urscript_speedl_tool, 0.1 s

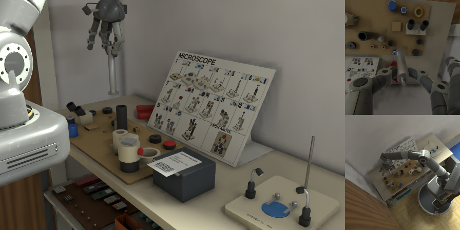R -217 197 1243, -3 100 5, -65 -6 76, 17, tips 0 -21 175, 30 99 175, 0 19 177, -30 100 175. Base. Camera 473, 0 34 94, 100 -1 0

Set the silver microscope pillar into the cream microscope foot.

speedl(in_tool([-0.016, -0.250, -0.016, 0.00, 0.00, 0.00]), a=5)
rq_move(251)
set_thumb([0.000, 0.000, 0.000])
set_index([0.000, 0.000, 0.000])
set_middle([0.000, 0.000, 0.000])
set_ring([0.000, 0.000, 0.000])
set_base([0.000, 0.000, 0.00])
